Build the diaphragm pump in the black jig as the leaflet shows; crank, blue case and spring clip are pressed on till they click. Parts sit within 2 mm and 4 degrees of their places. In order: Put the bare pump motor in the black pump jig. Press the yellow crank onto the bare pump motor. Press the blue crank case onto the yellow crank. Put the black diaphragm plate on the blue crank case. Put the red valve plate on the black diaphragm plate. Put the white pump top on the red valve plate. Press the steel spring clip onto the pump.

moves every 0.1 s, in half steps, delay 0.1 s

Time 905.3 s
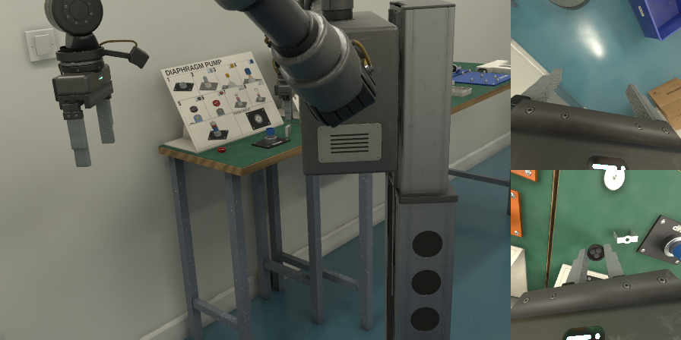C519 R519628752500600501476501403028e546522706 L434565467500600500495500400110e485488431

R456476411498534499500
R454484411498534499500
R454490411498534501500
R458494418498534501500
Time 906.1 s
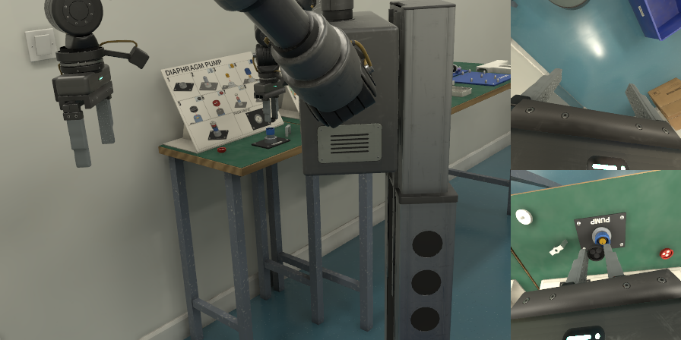C519 R504622722500600501436501424028e551517704 L434565467500600500495500400110e485488431

R497502495498506499500
hold
hold
hold
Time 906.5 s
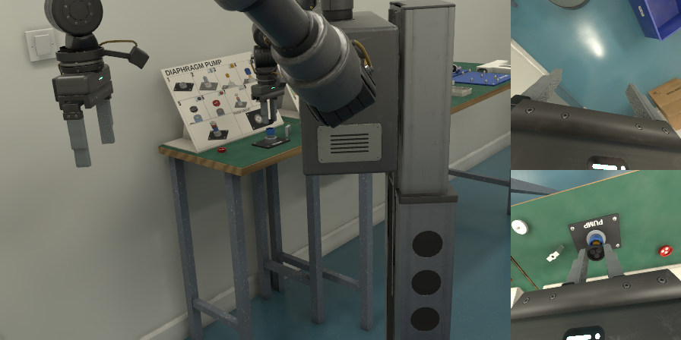C519 R503623720500600500431500428028e551518705 L434565467500600500495500400110e485488431

R501508498
R501518496
R501520496500498500500
R501518498
R500512500
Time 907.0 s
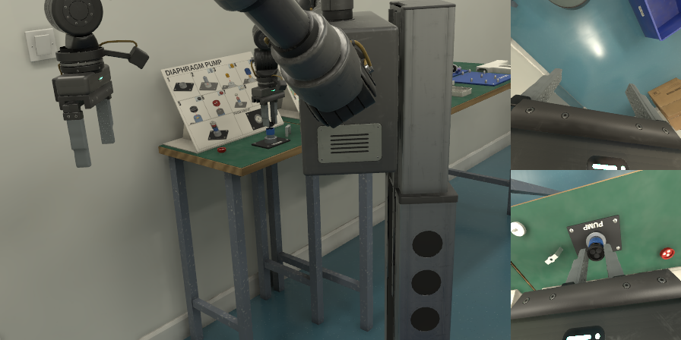C519 R503625720500600500431500428028e550519705 L434565467500600500495500400110e485488431

R500510500
R500508500
R500506500500500500517
hold
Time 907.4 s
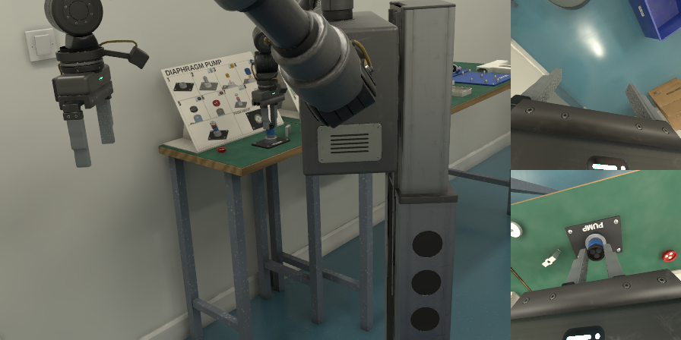C519 R503628720500600500431500427028e550520706 L434565467500600500495500400110e485488431

hold
hold
hold
hold
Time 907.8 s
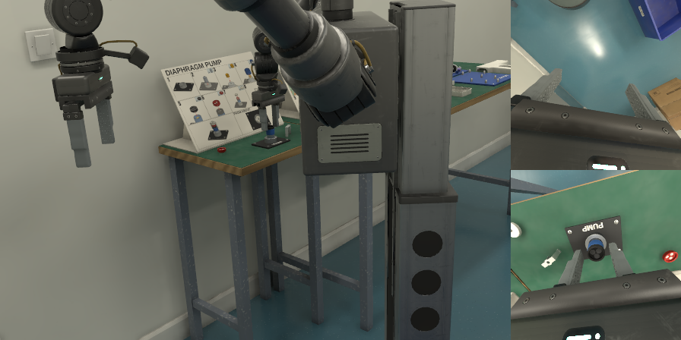C519 R503628720500600500431500427045e550521706 L434565467500600500495500400110e485488431

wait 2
R496484499500498500500
R487468494500496500500
R457466482500492500500
R426478469500490500500
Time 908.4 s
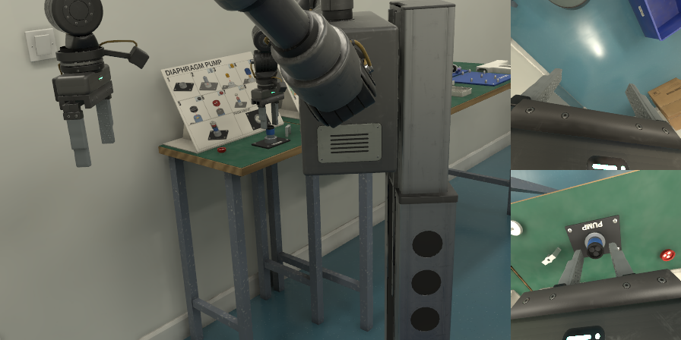C519 R502625719500600500432500427045e550519705 L434565467500600500495500400110e485488431

R402496463500488500500
R396510463500488500500
R417514469
R444512476500494500500
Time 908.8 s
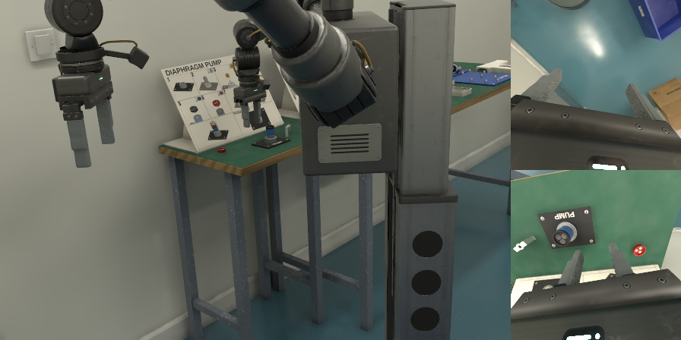C519 R485623713500600500438500422045e541529709 L434565467500600500495500400110e485488431

R463508484e471568507
R470508490e473514501
R470508490500498500500e462456494
R462504487500496500500e451436490
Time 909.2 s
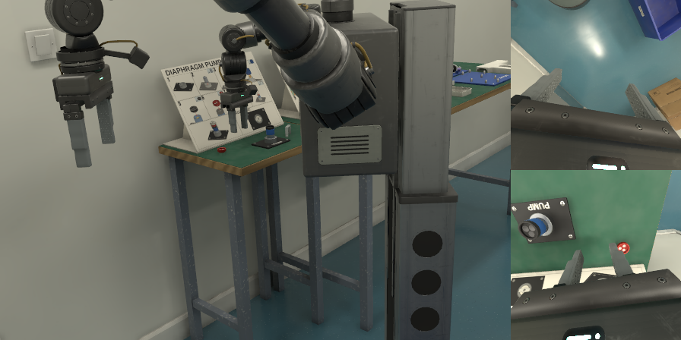C519 R477626710500600500440500420045e535542711 L434565467500600500495500400110e485488431

R454512479500494500500e436436484
R440518475499492502500
R440522475499490502500
R455518483499490502500
